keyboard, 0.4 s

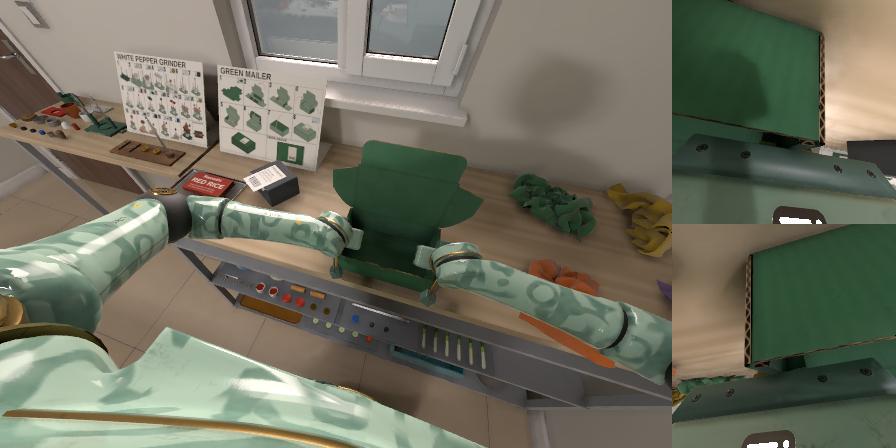R 253 536 312, 18 81 55, -95 0 31, 9. L 25 535 385, 18 80 57, -96 1 29, 10. Base. Head 17 52. Camera 565, 0 78 62, 100 0 0

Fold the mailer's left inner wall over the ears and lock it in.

R> r3 k2 j1 x9 L> r9 k1 x1
